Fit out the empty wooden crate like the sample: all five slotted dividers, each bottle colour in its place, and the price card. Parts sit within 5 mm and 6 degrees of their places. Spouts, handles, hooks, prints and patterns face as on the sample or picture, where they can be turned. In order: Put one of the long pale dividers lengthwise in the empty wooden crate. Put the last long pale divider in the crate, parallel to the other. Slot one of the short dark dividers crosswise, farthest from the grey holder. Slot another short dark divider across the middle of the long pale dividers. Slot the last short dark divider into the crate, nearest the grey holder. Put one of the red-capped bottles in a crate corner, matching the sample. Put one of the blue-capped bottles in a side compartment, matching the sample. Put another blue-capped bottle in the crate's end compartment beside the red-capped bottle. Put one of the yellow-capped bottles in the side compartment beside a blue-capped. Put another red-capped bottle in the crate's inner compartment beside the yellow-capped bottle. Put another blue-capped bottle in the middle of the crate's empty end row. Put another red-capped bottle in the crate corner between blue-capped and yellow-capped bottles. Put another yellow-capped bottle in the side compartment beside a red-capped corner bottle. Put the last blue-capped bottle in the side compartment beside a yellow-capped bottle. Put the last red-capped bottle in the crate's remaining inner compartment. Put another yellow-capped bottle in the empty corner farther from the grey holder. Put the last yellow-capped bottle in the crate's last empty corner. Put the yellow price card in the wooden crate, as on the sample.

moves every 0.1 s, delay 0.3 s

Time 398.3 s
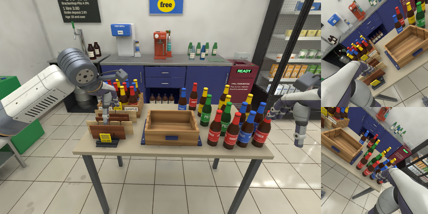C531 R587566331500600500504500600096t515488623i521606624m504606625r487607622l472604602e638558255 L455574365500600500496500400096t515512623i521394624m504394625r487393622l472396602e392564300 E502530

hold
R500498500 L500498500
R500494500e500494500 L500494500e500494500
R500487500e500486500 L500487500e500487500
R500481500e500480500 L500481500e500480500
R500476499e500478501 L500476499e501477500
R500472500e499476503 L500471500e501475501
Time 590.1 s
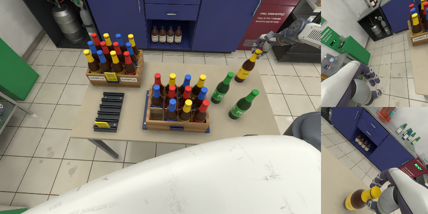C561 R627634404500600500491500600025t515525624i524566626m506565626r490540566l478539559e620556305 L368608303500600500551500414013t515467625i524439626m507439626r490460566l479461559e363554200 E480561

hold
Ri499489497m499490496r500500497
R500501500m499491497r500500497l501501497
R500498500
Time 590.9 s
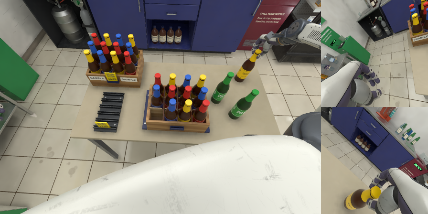C561 R627634404500600500491500600022t515527624i524564625m506563625r490540561l479540555e621555305 L368608303500600500551500414013t515467625i524439626m507439626r490460566l479461559e363554200 E480561

R499442499501501500500l500501498
R499442498r500501498
R497443498500501500500
R493445497
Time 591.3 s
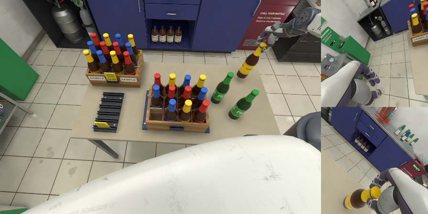C561 R627622404500600500491500600021t515528624i524564625m506563625r490541558l479540552e623552301 L368608302500600500551500414013t515467625i524439626m507439626r490460566l479461559e362554199 E480561

R487446493r499502499l500501500
R479450488500501500500
R471455483
R465462479
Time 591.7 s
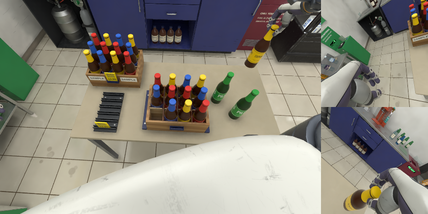C561 R625596403500600500492500600021t515528624i524565626m506563625r490542556l479541551e626547296 L368608302500600500551500414013t515467625i524439626m507439626r490460566l479461559e362554199 E480561

R460471477500501500500
R456479475
R454486474
R453490473499500501500
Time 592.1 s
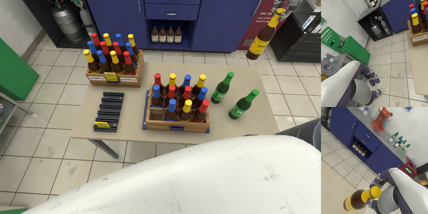C561 R613579395500600501494499600021t515528624i524565626m506563625r490543556l478542551e629546291 L368608303500600500551500414013t515467625i524439626m507439626r490460566l479461559e363554199 E480561

R453492472
R452493472499501500500
R453494472
R452493473
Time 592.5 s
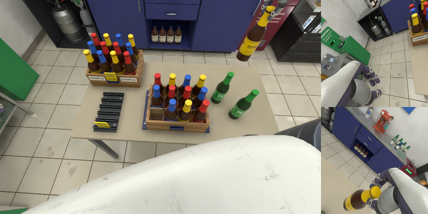C561 R596574386500600501495499600021t515528624i524565626m506563625r490543556l478542551e630546288 L368608303500600500551500414013t515467625i524439626m507439626r490460566l479461559e363554199 E480561

R453493473500501501500
R453493473
R452493472e491493517 Le499500500
R453493472e488490520
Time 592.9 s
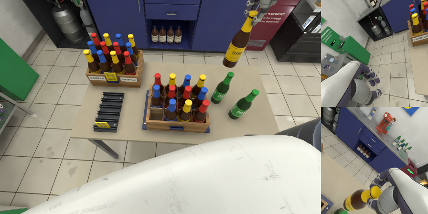C561 R574572373501600500496500600021t515528624i524565626m506563625r490543556l478542551e629546290 L368608303500600500551500414013t515467625i524439626m507439626r490460566l479461559e363554199 E480561

R453493473e485487524
R453494473499501500500
R453493473
R452493472
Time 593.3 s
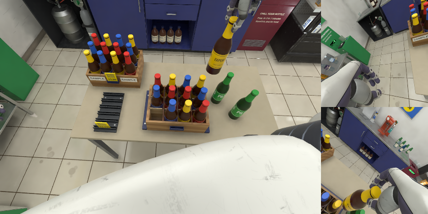C561 R556570363500600501497499600021t515528624i524565626m506563625r490543556l478542551e626544296 L368608303500600500551500414013t515467625i524439626m507439626r490460566l479461559e363554199 E480561

R452494472500501500500
R453493472
R453493472e458477533
R453496473e454478531
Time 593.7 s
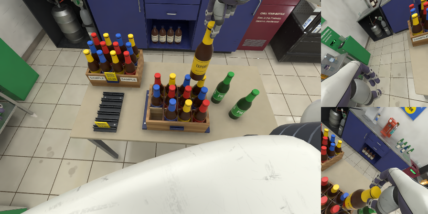C561 R536567351500600500498500600021t515528624i524565626m506563625r490543556l478542551e617537309 L368607303500600500551500414013t515467625i524439626m507439626r490460566l479461559e363554199 E480561

R453501473499501500500e449478529
R455511474e447484526
R460522477500501500500e451484519
R467534481e456493516
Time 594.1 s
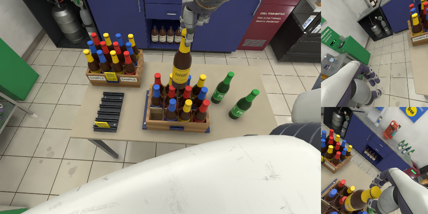C561 R517566340500600501499499600021t515528624i524565626m506563625r490543556l478542551e599528323 L368607303500600500551500414013t515467625i524439626m507439626r490460566l479461559e363554199 E480561

R478542487500501501500e466507514
R488547491e474520512
R495548496e485525510
R499543498500501500500e490524508
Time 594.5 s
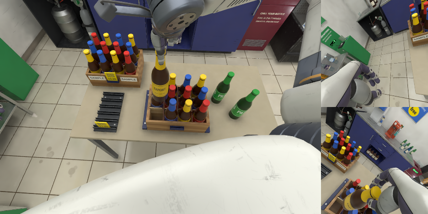C561 R500575331501600501500499600021t515528624i524565626m506563625r490543556l478542551e578523333 L368607303500600500551500414013t515467625i524439626m507439626r490460566l479461559e363554200 E480561

R500535499e494520506
R500524499e495514503
R500514499e498509502
R500507500e500505501
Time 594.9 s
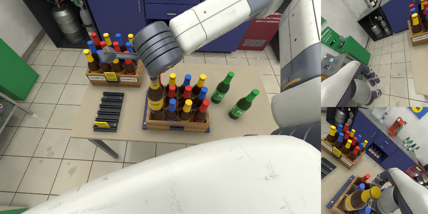C561 R496597328500600500502500600021t515528624i524565626m506563625r490543556l478542551e569534338 L368607303500600500551500414013t515467625i524439626m507439626r490460566l479461559e363554199 E480561

Re500501500
hold
hold
hold
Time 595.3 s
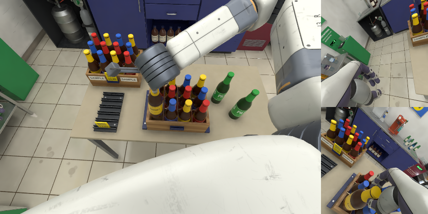C561 R496604328500600500502500600021t515528624i524565626m506563625r490543556l478542551e568537338 L368607303500600500551500414013t515467625i524439626m507439626r490460566l479461559e363554199 E480561

R501503499500500501500
R501510499500500502500
R501517499
R501521500500499501500
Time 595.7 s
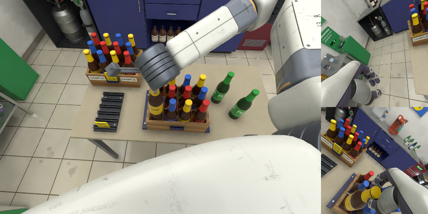C561 R496603328500600500502500600021t515528624i524565626m506563625r490543556l478542551e568537338 L368607303500600500551500414013t515467625i524439626m507439626r490460566l479461559e363554199 E480561

R500528500500498500500e498516501 Le500499500
R500535500500498500500e497518502
R500537500e494521501 Le500498501
R500534499e495520501
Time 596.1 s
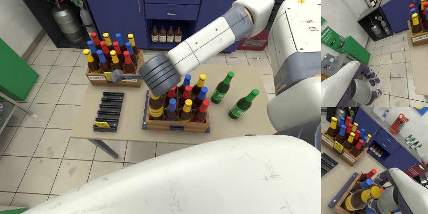C561 R496610328498600500501500600021t515528624i524565626m506563625r490543556l478542551e569542339 L368607303500600500551500414013t515467625i524439626m507439626r490460566l479461559e363554199 E480561

R500527499i498484494m500488495e495517500
R500519499t501520494i498488496m500491496e497512500
R499511500t500507499i499496499m500497499
R499505499t500499500i500501500m500501500
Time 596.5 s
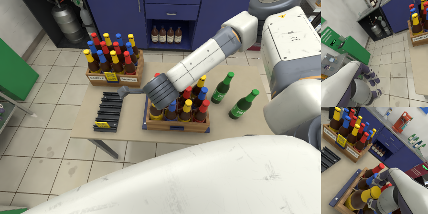C561 R496626328498600500499500600021t515528624i524565626m506563625r490543556l478542551e566551339 L368607303500600500551500414013t515467625i524439626m507439626r490460566l479461559e363554199 E480561

Rt500497500i500504500m500503500
Rt500496500i500505500m500505500
Rt500494500i500507500m500508500r500498504l501498502
Rt500496500i500505500r500499503l501497503
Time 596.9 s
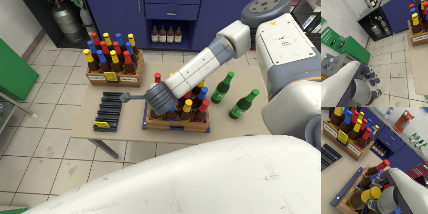C561 R496632328498600500499500600023t515526624i524565626m506564626r490543556l478542551e565554339 L368607303500600500551500414013t515467625i524439626m507439626r490460566l479461559e363553200 E480561

Rt501499500i500502500m500503500r500498507l500499504
R500499500t501500500r500499504l500499503 L501501500
R500493500 L506504502500501500500
R500484500t500498500i500502500m500502500r500500502l500500502 L514510504500503500500
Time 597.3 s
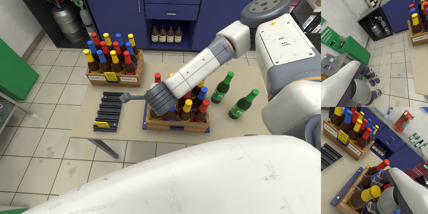C561 R496632328498600500499500600036t515521624i524573626m506572626r490542558l479540553e565554339 L368607303500600500551500414013t515467625i524439626m507439626r490460566l479461559e363553200 E480561

R501470501i500502500r500500502l501500502e506480500 L525518508500506500500
R504460503t500498500r500500502e512472498 L535525511500509500500
R515463511500499500500r500500502l501500502 L540529512500510500500
R528472520500497499500 L543531512500510500500
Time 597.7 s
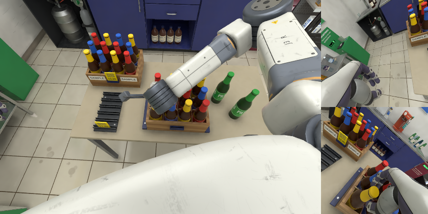C561 R496627328498600500499500600038t515521624i524573626m506573626r490541563l478539556e567550339 L372610304500600500548500412013t515467625i524439626m507439626r490460566l479461559e362556202 E480561

R538483527500497499500l500500502 L544530513500510500500
R542491530500497500500r500499501e562490473 L545530513500510500500
R543495531500496500500 L544530513500510500500
R542495531500496500500 L542531512500510500500
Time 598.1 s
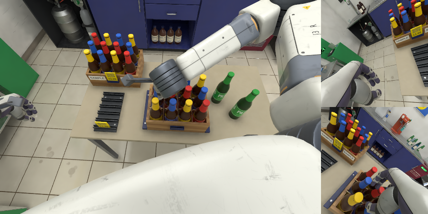C561 R502614333499600500497500600040t515519624i524574626m506574626r490541565l479539558e578543337 L386621308500600500537500407013t515467625i524439626m507439626r490460566l479461559e363562209 E480561

R541496530500497500500 L540531512500510500500e509526526
R542495530500497499500 L541533512500510500500e511526527
R543495530500496499500 L539534512501510500500
R543495531501496500500 L535536511500510500500
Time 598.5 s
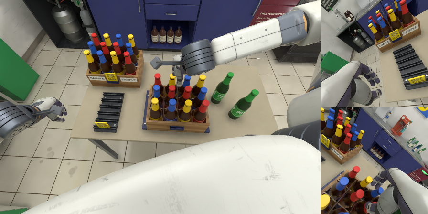C561 R521612347499600500492500600040t515519624i524574626m506574626r490540566l478539560e607542319 L407636314500600500521500402013t515467625i524439626m507439626r490460566l479461559e366577223 E480561

R541495530501497500500 L528534508500509500500
R539495529500497499500 L521529506501507500500
R534496525500497499500 L514521504500505500500
R529497520501497500500 L508513503500503500500
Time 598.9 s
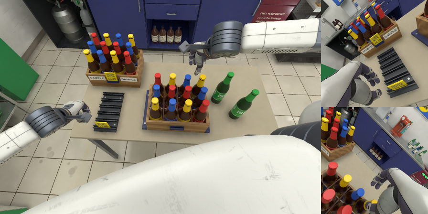C561 R537609358499600500487500599040t515519624i524574626m506574626r490540566l478539560e619543307 L421649318500600500508500400013t515467625i524439626m507439626r490460566l479461559e371585230 E480561

R520498514 L503506501
R512498509 L501502500
R505499504
hold
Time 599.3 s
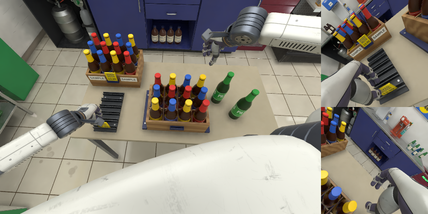C561 R553608369500600500482500598040t515519624i524574626m506574626r490540566l478539560e626546297 L428658321499600500500500400013t515467625i524439626m507439626r490460566l479461560e375591234 E480561

L500500500
hold
hold
hold
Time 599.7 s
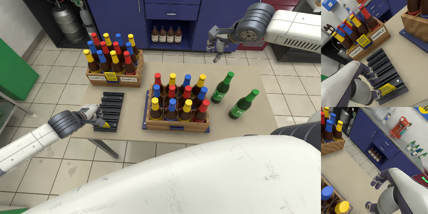C561 R555607371500600500482499598040t515519624i524574626m506574626r490540566l478539560e626546297 L428658321500600500500500400013t515467625i524439626m507439626r490460566l479461560e375591234 E480561

L500505500500504500500
L500510500500507500500
L500516500500505500500
L501519500t500493500i500506500m500506500
L501516500
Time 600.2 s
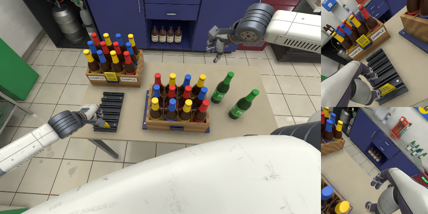C561 R555607371500600500482499598040t515519624i524574626m506574626r490540566l478539560e626546297 L428660321499600500496500400013t515467625i524439626m507439626r490460566l479461560e375591234 E480561

L500510501t500493500i500507500m500506500
L500507500t500494499i500506499m500506499
L500505500t501494498i500503499m500502499
L500503500t502487495i499506497m499504497r500500498l500500498
